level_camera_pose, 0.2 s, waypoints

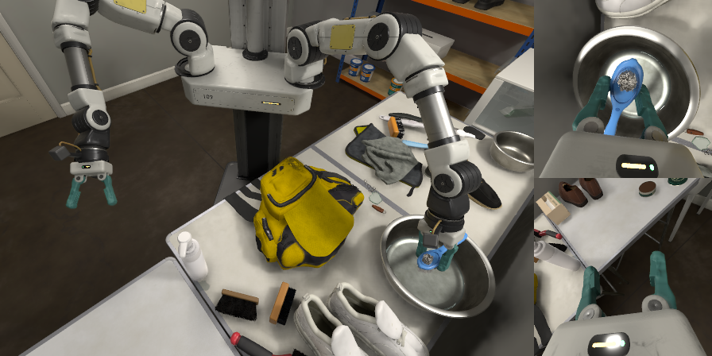R -390 526 370, 10 53 -84, -99 0 -12, 72. L 379 570 262, 6 91 -40, -51 37 78, 32. Camera 703, 2 76 65, 100 -2 0
R403631342510553416401500488072 L595642316506591460449537578032

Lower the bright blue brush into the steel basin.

L595644316506591460449537578022
